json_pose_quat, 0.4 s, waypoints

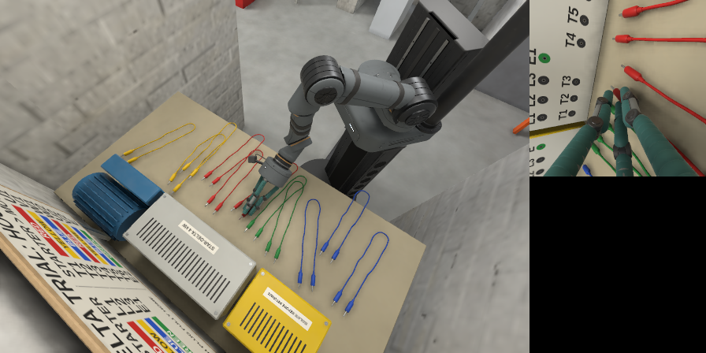R 555 249 26, 68 45 -57, 24 -88 -41, 16. Base. Camera 586 518 831, -13 -43 -90, -97 25 3
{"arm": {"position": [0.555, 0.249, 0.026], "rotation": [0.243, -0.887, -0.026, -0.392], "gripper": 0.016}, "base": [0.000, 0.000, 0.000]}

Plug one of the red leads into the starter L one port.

{"arm": {"position": [0.547, 0.244, 0.068], "rotation": [0.244, -0.887, -0.028, -0.392], "gripper": 0.000}}
